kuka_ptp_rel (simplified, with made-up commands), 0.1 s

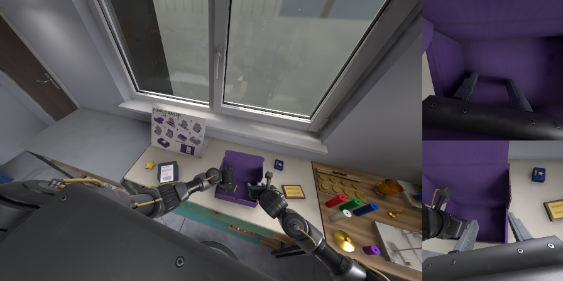R joints 22 24 -63 110 3 -70 43, 486 -71 188, 63 21 -75, 37 -93 6, 60. L joints 22 4 -42 65 -28 -66 58, 494 69 16, 21 -3 -98, -17 -99 0, 59. Torso joints 929. Base. Camera 119 28 864, 62 24 -74, 36 -93 0

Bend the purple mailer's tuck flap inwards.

R: PTP_REL {A1 -0.86, A2 -0.93, A3 4.87, A4 1.18, A5 -8.73, A6 -0.20, A7 -3.45}
L: PTP_REL {A1 -0.04, A2 0.02, A3 -0.03, A4 0.10, A5 0.01, A6 -0.06, A7 0.03}
L: GRIP(59.5)
